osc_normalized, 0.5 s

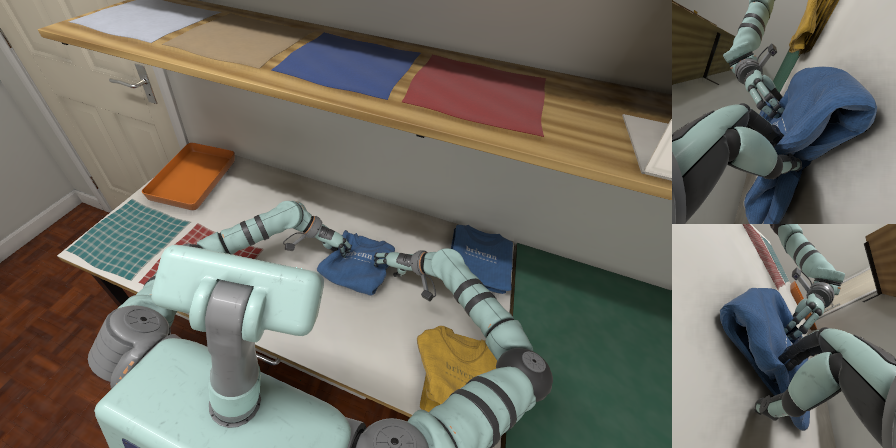R 611 -113 827, 24 27 -93, 0 96 28, 49, tips 13 8 105, 17 70 106, 4 69 105. L 614 25 822, 24 -36 -90, 4 93 -37, 1, tips 12 -29 105, 18 -43 106, 3 -43 106. Base. Camera 7 -157 1641, 64 22 -74, 38 -92 5

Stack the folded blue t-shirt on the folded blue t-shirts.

[-0.005, 0.006, -0.062, -0.027, 0.003, 0.000, -0.20, 0.000, 0.000, 0.000, 0.000, 0.000, 0.000, 0.000, 0.000, 0.000, -0.003, 0.001, 0.002, 0.000, 0.000, 0.000, 1.00, 0.000, 0.000, 0.000, 0.000, 0.000, 0.000, 0.000, 0.000, 0.000, 0.000, 0.000, 0.000]
